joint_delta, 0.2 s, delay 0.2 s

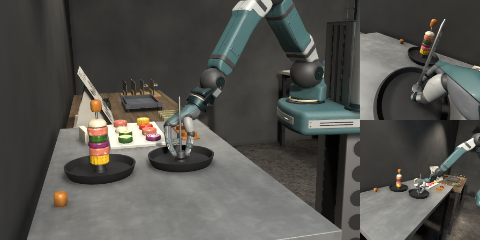R joints -36 31 112 -7 38, 527 373 880, -4 42 -91, 99 11 0, 10, tips 14 29 125, 16 63 125, 7 44 70. Torso joints 569. Base. Camera 536 1433 1200, -1 -98 -21, -100 2 -3

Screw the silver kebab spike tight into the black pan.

R500500499501501506t492498500i509503500m500500500 B500500500
